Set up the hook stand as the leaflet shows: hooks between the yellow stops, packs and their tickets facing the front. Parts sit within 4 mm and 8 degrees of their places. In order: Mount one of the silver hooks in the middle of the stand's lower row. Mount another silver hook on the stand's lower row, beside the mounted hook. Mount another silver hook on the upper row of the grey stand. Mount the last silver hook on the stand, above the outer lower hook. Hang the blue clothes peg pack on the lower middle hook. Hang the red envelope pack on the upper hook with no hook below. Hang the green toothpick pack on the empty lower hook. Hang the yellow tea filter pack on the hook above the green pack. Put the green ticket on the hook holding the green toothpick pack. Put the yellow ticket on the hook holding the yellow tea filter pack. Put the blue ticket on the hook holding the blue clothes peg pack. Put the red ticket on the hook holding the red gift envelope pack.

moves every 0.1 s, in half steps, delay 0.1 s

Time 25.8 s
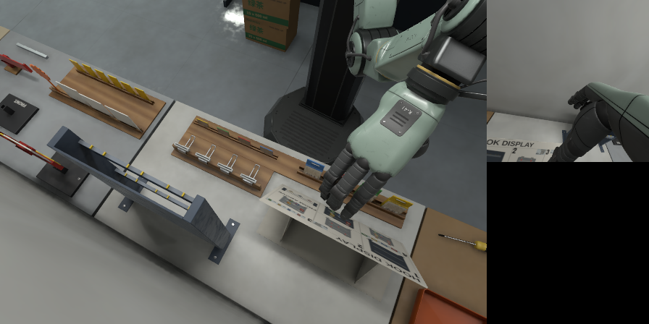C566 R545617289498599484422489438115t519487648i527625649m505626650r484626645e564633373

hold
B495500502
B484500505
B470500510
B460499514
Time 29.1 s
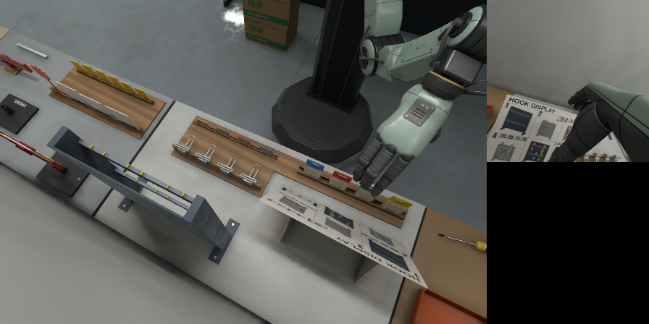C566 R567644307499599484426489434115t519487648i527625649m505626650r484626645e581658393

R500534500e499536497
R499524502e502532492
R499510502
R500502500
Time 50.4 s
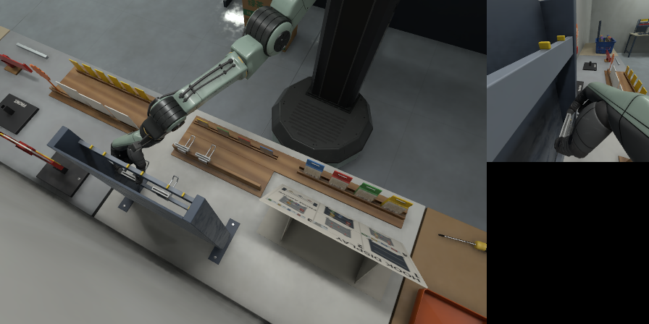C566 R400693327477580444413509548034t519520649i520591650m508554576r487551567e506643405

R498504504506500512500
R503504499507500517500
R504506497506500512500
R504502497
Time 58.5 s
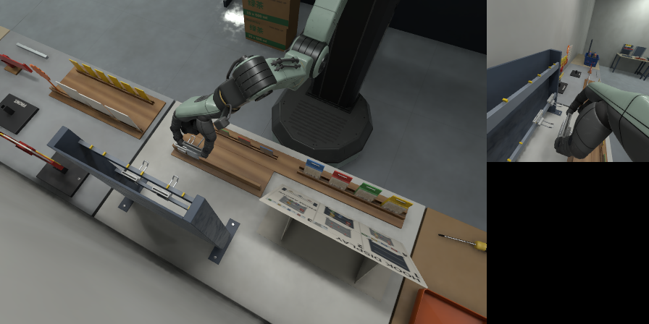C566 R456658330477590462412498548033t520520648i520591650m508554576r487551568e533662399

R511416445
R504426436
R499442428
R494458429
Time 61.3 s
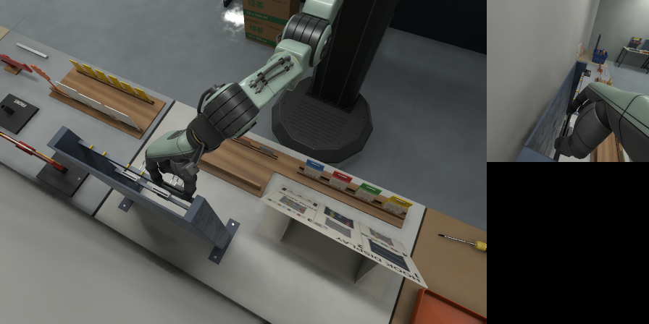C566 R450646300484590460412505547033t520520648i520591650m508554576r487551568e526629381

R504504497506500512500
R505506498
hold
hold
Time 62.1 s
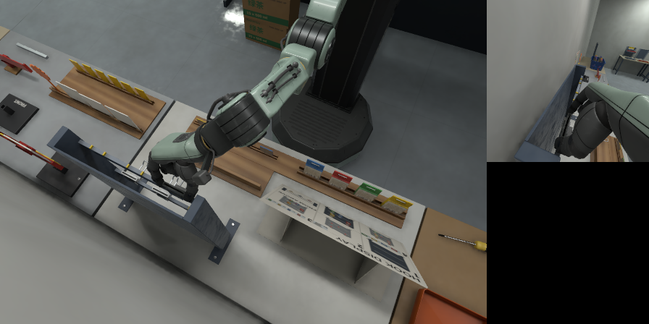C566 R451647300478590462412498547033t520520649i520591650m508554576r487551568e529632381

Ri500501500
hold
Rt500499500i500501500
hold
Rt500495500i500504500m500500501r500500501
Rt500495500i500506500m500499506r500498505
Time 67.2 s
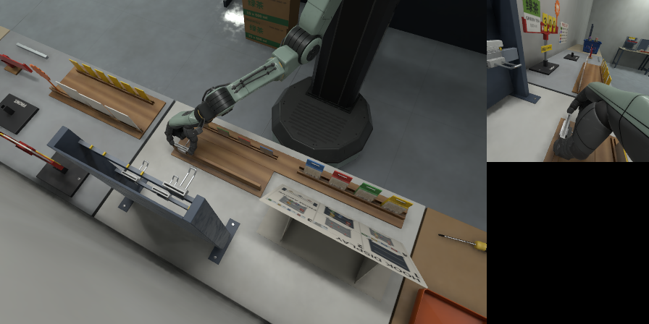C566 R427728367477590462412498548039t520516649i520596650m508552589r487549580e534685433

Rt500504500i500495500
Rt500499500i499500500
Rt500506499i500494499m500500499r500500499
Rt501513498i502487498m500500497r500500496
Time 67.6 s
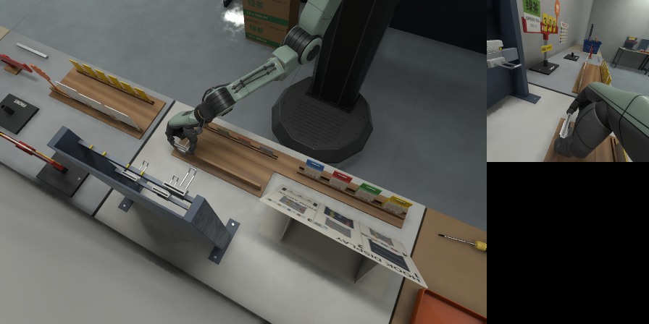C566 R427728367477590462412498548035t520518649i519593650m508552589r487549580e534685433

Rt501519497i502481497m500500496
R500498500i502482497m500500496r500500496
R500490500t501520497i502480497m500500496r500500497
R500480500m500500496r500500497
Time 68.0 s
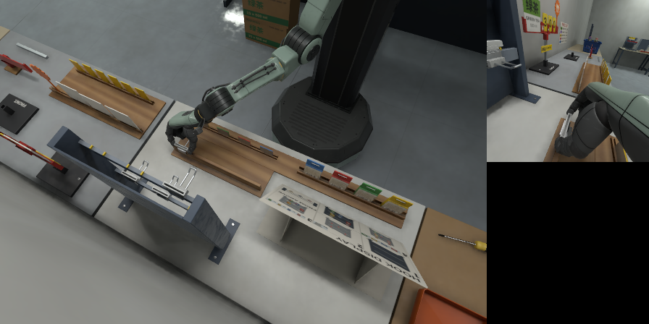C566 R427728367477590462412498548032t520520648i519591650m508552585r487549575e534685433

R500472500m500500496r500500497
R500468500m500500496r500501497
R500464500
R500460500m500500497r500501497
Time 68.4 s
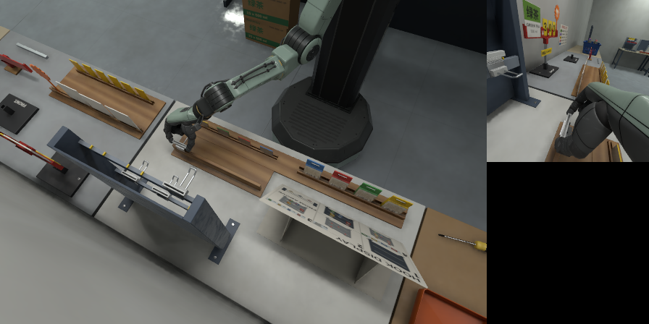C566 R427722367477590462412498548032t519520649i519591650m508552579r487549571e533685432

R497450496
R494436490m500501498r500501497
R488418483
R483404476
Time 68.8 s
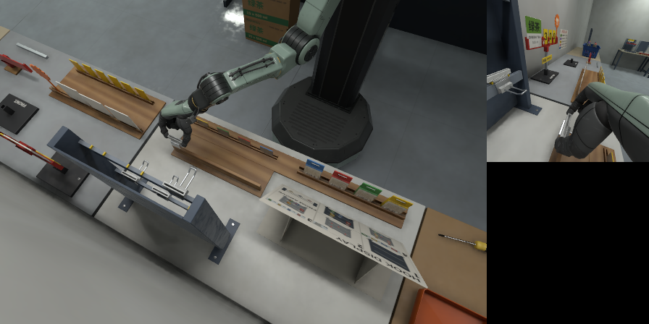C566 R426710365477590462412498548033t519520649i519591650m508553577r487550568e531683431

R480396473
R482396473
R482396473
R482396473
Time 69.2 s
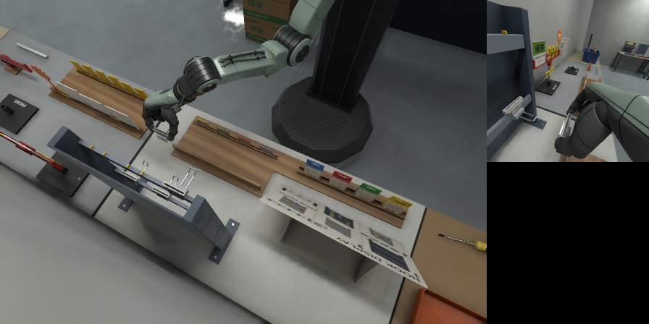C566 R421684359477590462412498548033t519520649i519591650m508553577r487551568e521672421

R480396473
R480394473
R482396473
R480396473
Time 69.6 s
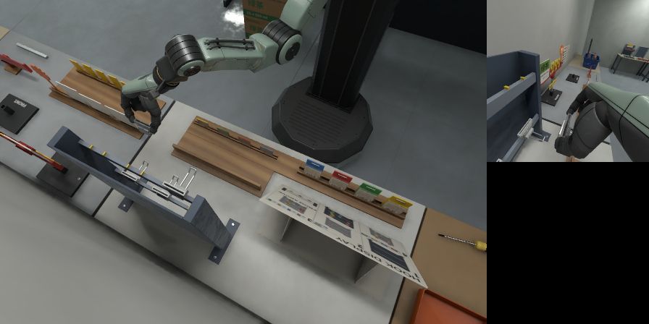C566 R417664354477590462412498548033t519520649i519591650m508553577r487551568e515662414

R475402464
R470410452
R467430444
R465448439
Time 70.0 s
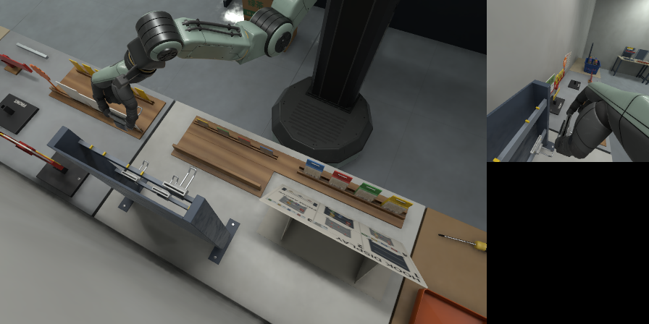C566 R410642343478590463412498548033t519520649i519591650m508553577r487551568e505639403

R470468450
R481484466
R492496485
R498500495
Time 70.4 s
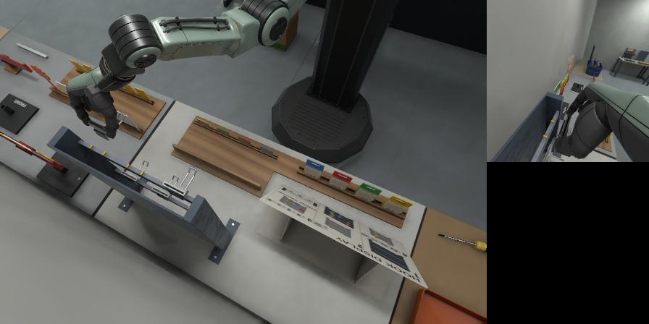C566 R405638335478590463412498548033t519520649i519591650m508553577r487551568e503628399

hold
hold
R495504491
R490508480
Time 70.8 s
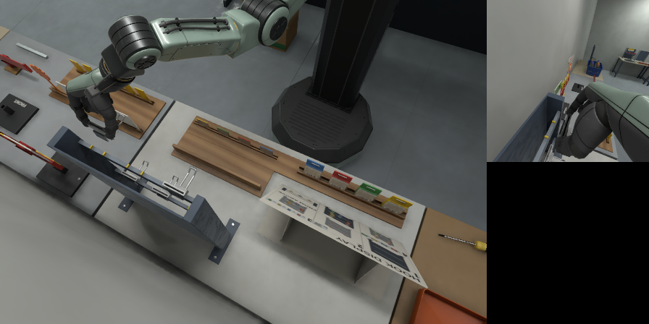C566 R405638335477590462412498548033t519520649i519591650m508553577r487551568e503627399

R486510473
R486510473
R487506476
R490502480
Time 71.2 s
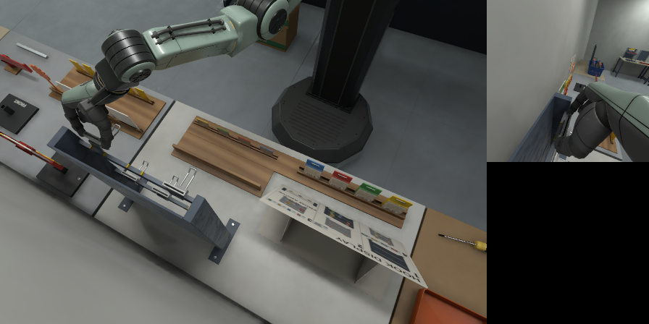C566 R402640329478590463412498548033t519520649i519591650m508553577r487551568e502621397

R493502486
R495502491
R495510496497500496500
R498516499494500490500
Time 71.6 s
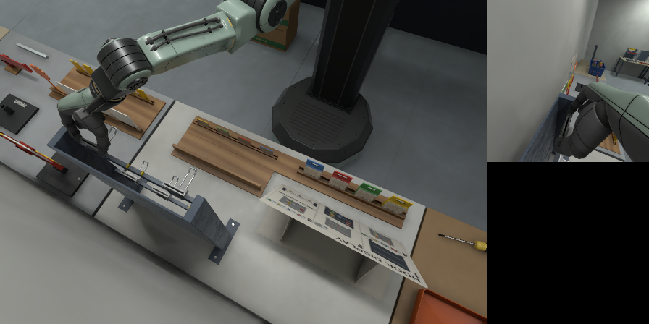C566 R401641326478590462412498548033t519520649i519591650m508553577r487551568e502614395

R498518504493500488500
R500516504494500488500
R501512503497500492500
R499508502
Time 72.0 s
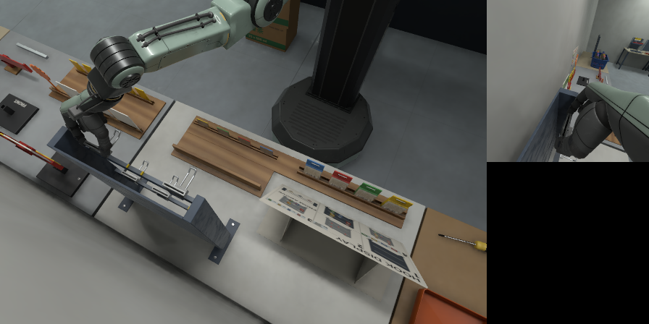C566 R401645327485590458412508548033t519520649i519591650m508553577r487551568e500611397

R496504503501500503500
R494502504502500505500
R497502501506500512500
R503504499508500515500
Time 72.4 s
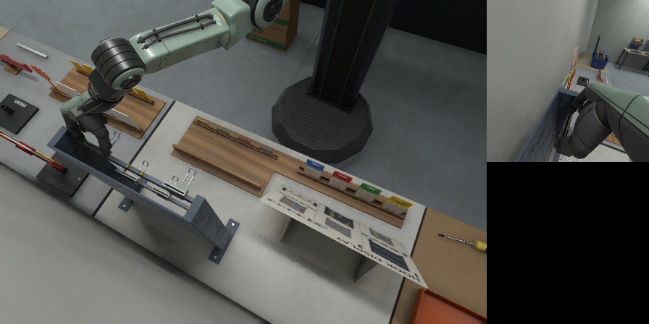C566 R399646327483590459412505548033t519520649i519591650m508553577r487551568e499612397

R505508498506500512500
R504506497
hold
hold
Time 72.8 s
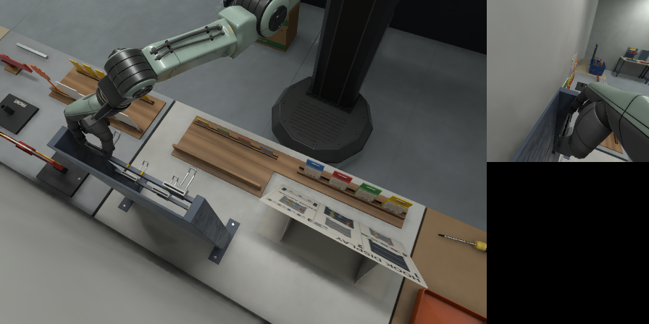C566 R400647327477590462412497548033t519520649i519591650m508553577r487551568e502618396

Rt501515498i502486498m500501499r500501500
Rt500505500i500495500m500500499
Rt500499500i500501500m500499500r500499500
Rm500499501r500499500
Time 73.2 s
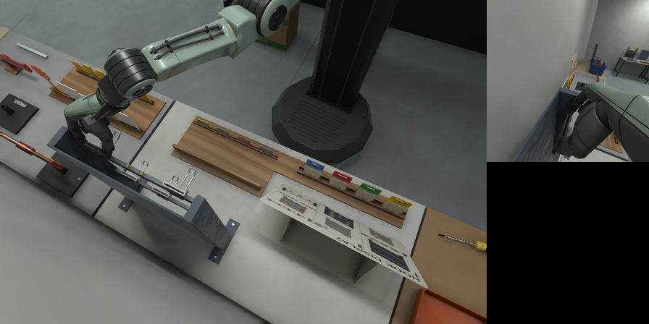C566 R400647327477590462412498548034t519519649i519592650m508554576r487552568e502618396

Rt500499500
Ri500501500
Rt500497500i500503500
Rt500495500i500506500m500500504r500499503
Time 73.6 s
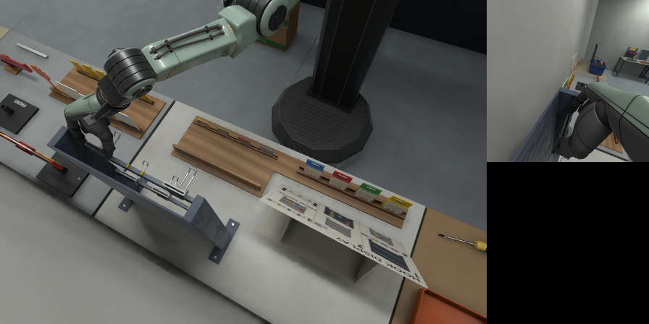C566 R400647327477590462412498548037t519517649i519594650m508553577r487550568e502618396

Rm500500507r500499506
Rt500498500i500503500m500500507r500500508
Rm500500507r500499507
R506496510m500500506r500499506
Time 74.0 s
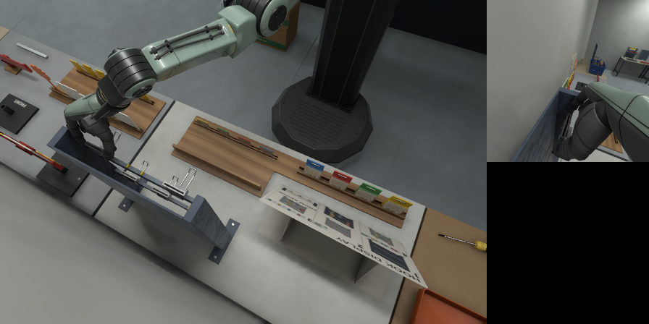C566 R400647327477590462412498548043t519513649i519599650m508553584r487550575e502618396

R513490524
R519488538
R525484545m500500501r500500501
R528484549
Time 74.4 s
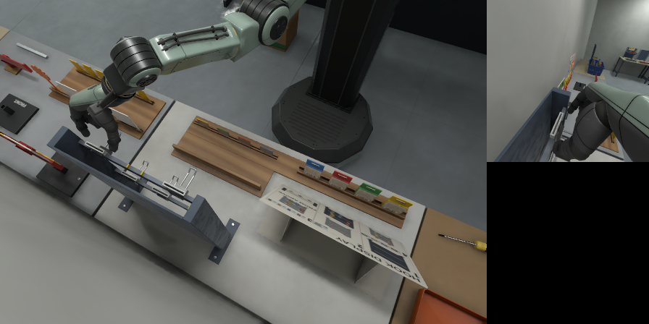C566 R404645334477590462412497548043t519514649i519599650m508552589r487548579e503630399

R539490548
R553498547499500497500
R563506544496500498500
R578522533495500497500
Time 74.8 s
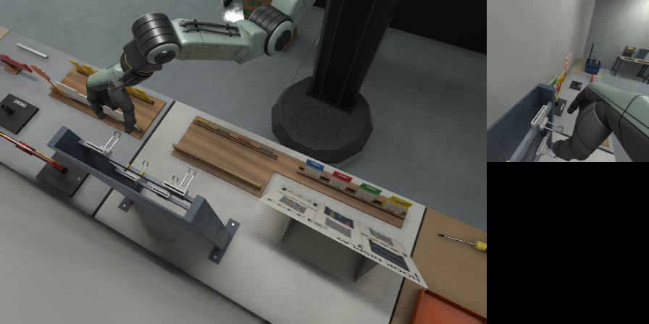C566 R413643343477589461412498548043t519514649i519599650m508552589r487548580e506641403

R591542519493500497500
R596550508493500497500
R597554502493500497500
R596554499493500497500
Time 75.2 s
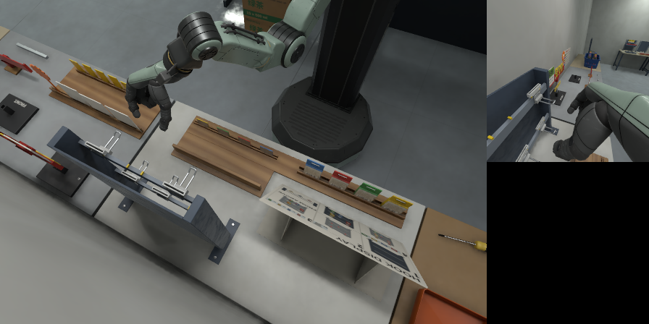C566 R433652347478587456412502548043t519514649i519599650m508552589r487548580e517658408

R595556501493500497500
R594554503491500496500
R595554501491500496500
R598556500493500497500
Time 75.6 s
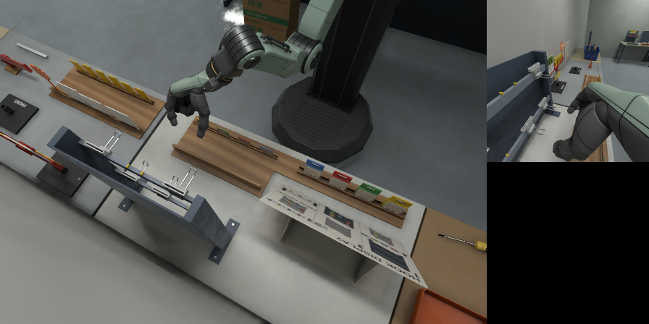C566 R453663347479584450413507548043t519514649i519599650m508552589r487548580e531673413

R598556500493500497500
R595554501491500496500
R595554501491500496500
R595556501493500497500
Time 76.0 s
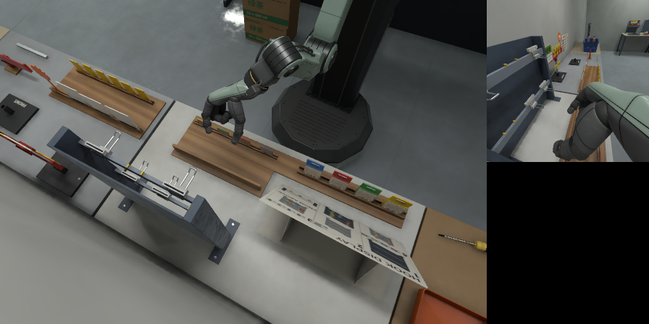C566 R474675347480581444413512548043t519514649i519599650m508552589r487548580e545684421

R595556501492500498500
R595554501490500497500
R595554501491500496500
R594554503491500496500
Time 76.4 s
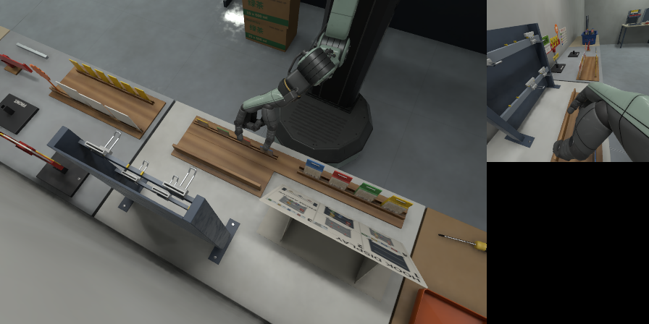C566 R498688347481577439414517548043t519514649i519599650m508552589r487548580e562693435

R594554503491498496500
R594554503492498498500
R594552503492500498500
R595552501493500497500
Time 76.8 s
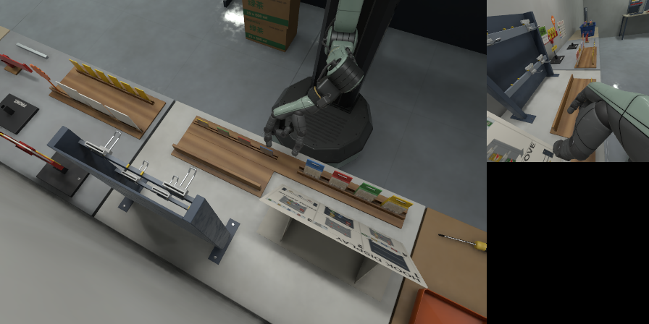C566 R516698348482573434414520546043t519514649i519599650m508552589r487548580e568696445

R595548501493500497500
R590542501
R581534501497498496500
R559522502499498497500
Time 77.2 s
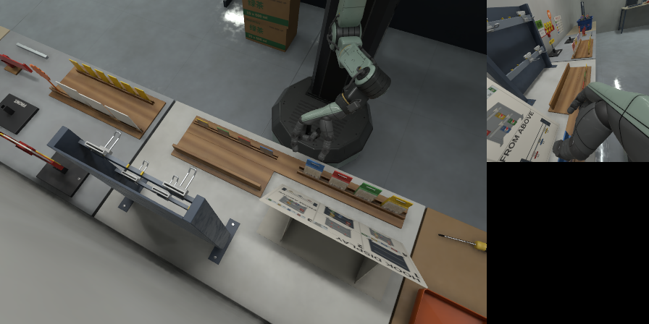C566 R536708347482570431414523546043t519514649i519599650m508552589r487548580e573698454

R535512501
R516506499
hold
hold
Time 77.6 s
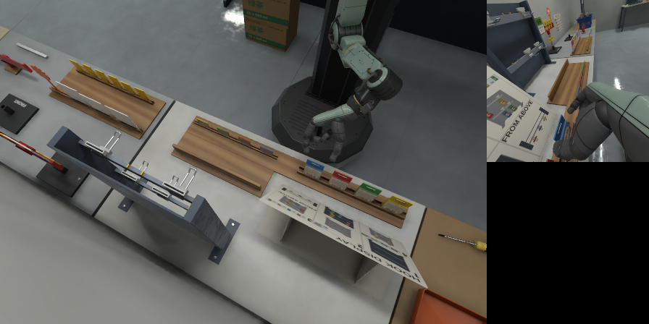C566 R543711348483570431414524545043t519514649i519599650m508552589r487548580e574698455

R498500499
R497508496t500498500i500502500
R497522492503500499500
R495538487504500497500
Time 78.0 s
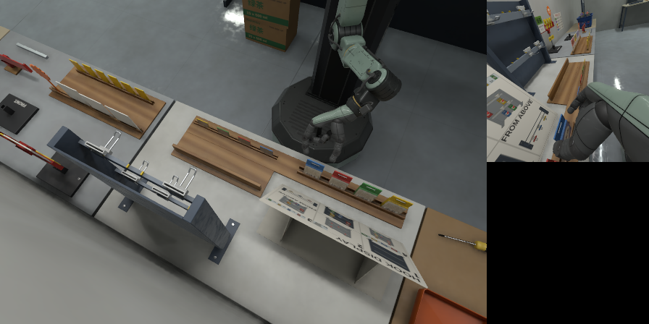C566 R543713347483571431414524545045t519512649i519600650m508552589r487548580e574698455

R493550483504500497500
R491554482506500496500
R492554485506498496500
R493542488505498498500
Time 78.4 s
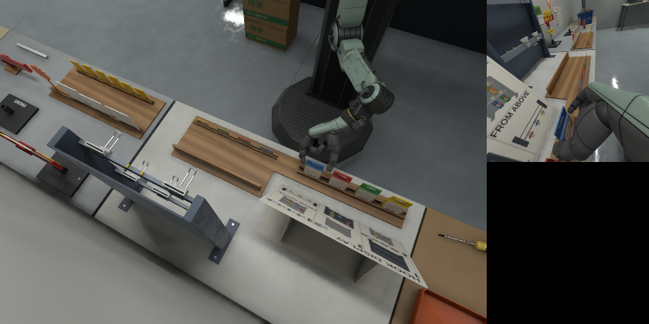C566 R542723343485573434415524546045t519512649i519601650m508552589r487548580e574698453

R495528493
R498512495
hold
hold
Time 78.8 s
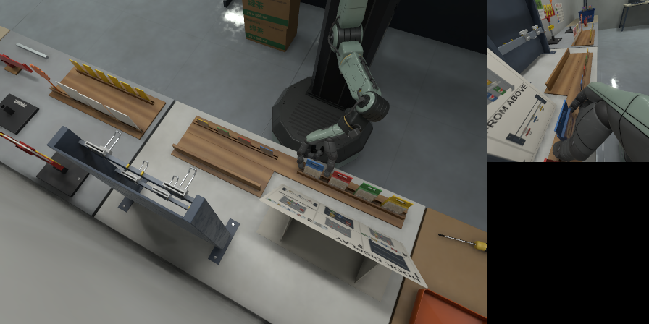C566 R541728342486574435415524546045t519512649i519601650m508552589r487548580e574698452

hold
Rt500504500i500497500
Rt500505500i500495500
Rt500505500
Rt500505500i500495500
Rt500504500i500495500
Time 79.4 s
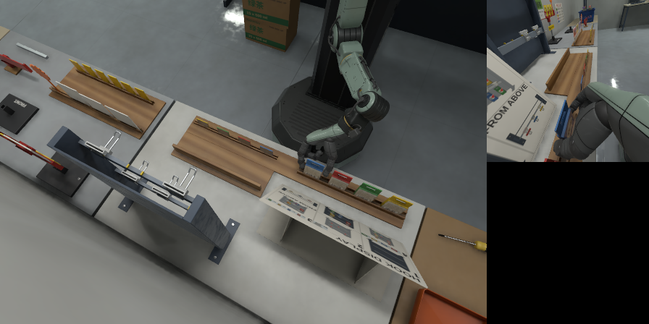C566 R541728342486574435415524546039t519516649i519597650m508552589r487548580e574698452

Rt500504500i500495500
Rt501502500i501497500
Rt501506499i501494499m500500497r500500497
Rt501510499i502491499m500500496r500500496
Ri501491499
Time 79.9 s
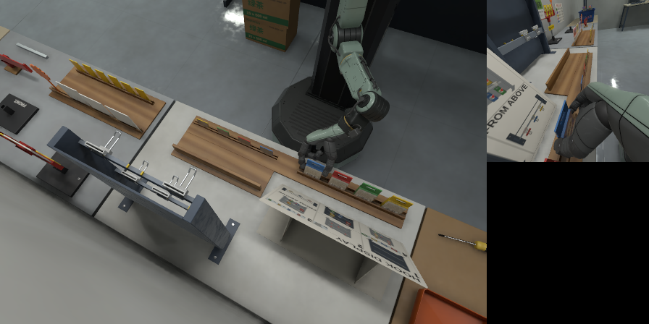C566 R541728342486574435415524546036t520518649i520594650m508552589r487548579e574698452

R500496500t500511499i501489499m500500496r500500497
R500488500m500500496r500500497
R500480500m500500496r500500497
R500474500m500500496r500501497
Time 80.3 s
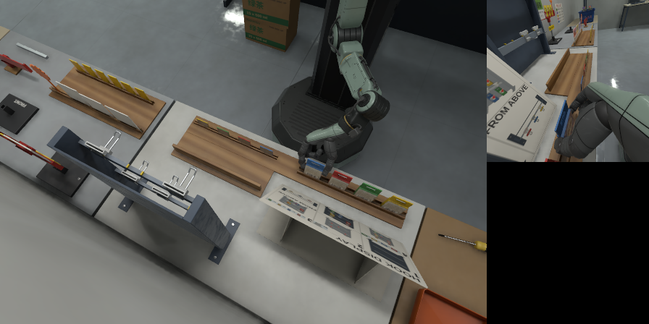C566 R541727342486574435415524546034t520519649i520593650m508553583r487549574e574698452

R500470500m500500496r500501497
R500468500
R488468501m500501497r500501497
R469466501497500501500
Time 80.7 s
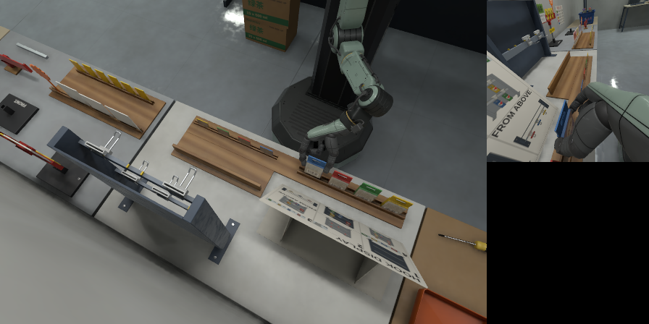C566 R540720342486574435414524546034t519519649i520593650m508553578r487550570e574697450

R446466501495500502500
R424466501494502504500m500501499r500501498
R409474501494502504500
R405486499
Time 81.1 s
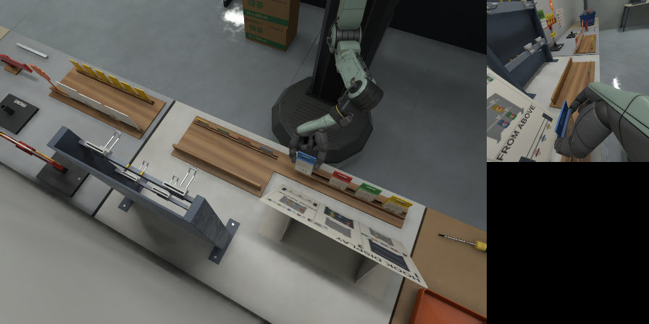C566 R527713342485572432414524545035t519519649i520593650m508554576r487551568e571697449

R403496498499500502500
R402500497
R399502498
R399502498
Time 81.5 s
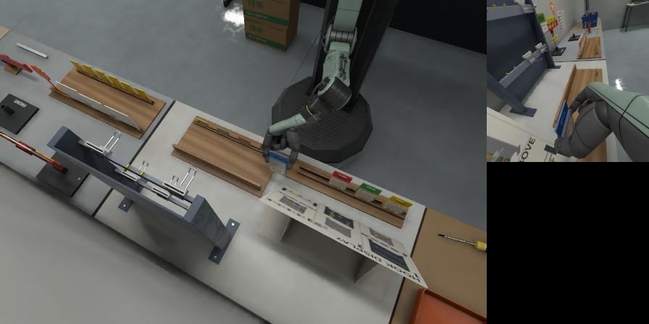C566 R508712342485571432414524545035t519519649i520593650m508554576r487551567e568697447

R401502499
R401502499
R402500497
R402502497
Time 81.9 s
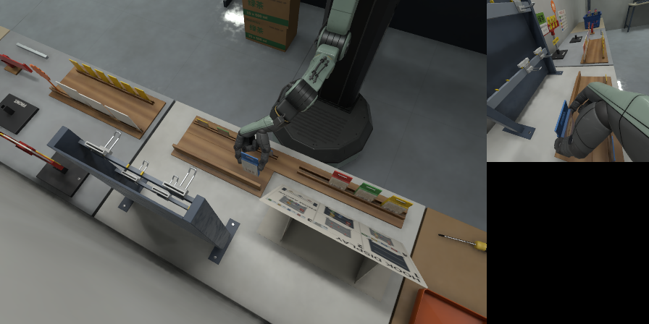C566 R486712342485571432414524545035t519519649i520593650m508554576r487551567e561695442

R400502496
R401502495
R401500493502500501500
R401500488504500500500
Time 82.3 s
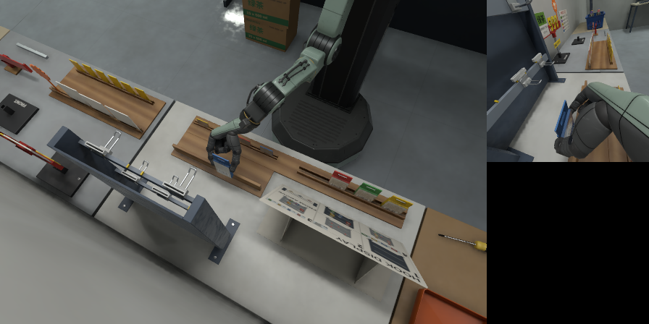C566 R464712341485571432414524545035t519519649i520593650m508554576r487551567e550691435

R405500486505502498500
R415500484
R434500486503500499500
R458500491503500499500
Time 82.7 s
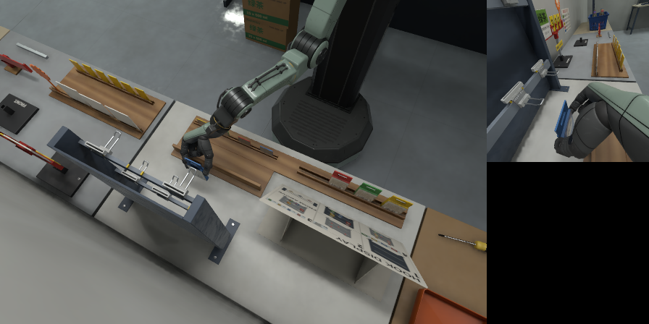C566 R442713338486574434414524546035t519519649i520593650m508554576r487551567e535682426

R478498494
R493498497502502501500
hold
hold
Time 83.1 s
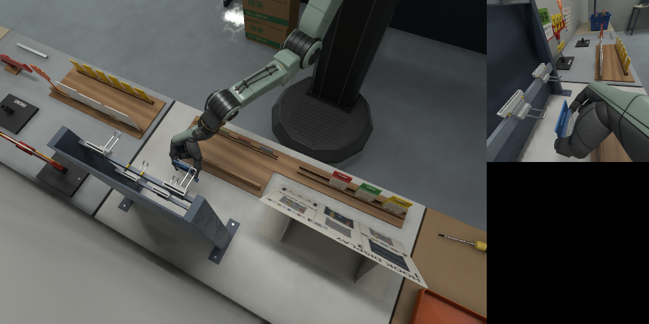C566 R437712337486575435415524546035t519519649i520593650m508554576r487551567e533680424

hold
R495500491
R492500480
R487500472
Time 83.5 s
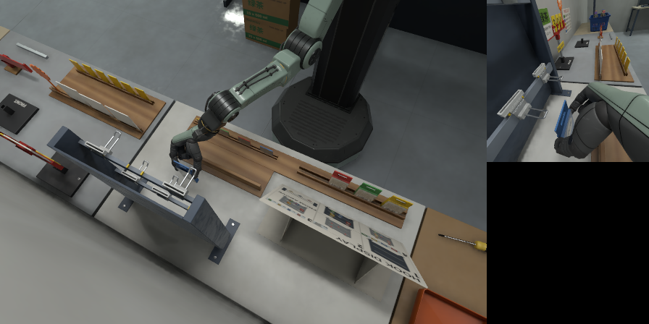C566 R437712336485575435415524546035t519519649i520593650m508554576r487551567e532680423

R486502469
R485500471
R487502476t502510499
R489504477
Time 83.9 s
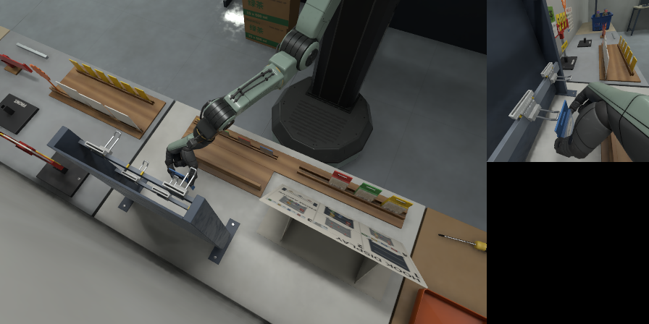C566 R434713330486575435415524546035t519519649i520593650m508554576r487551567e529675418

R489508477
R489508477
R490504480
R491502482
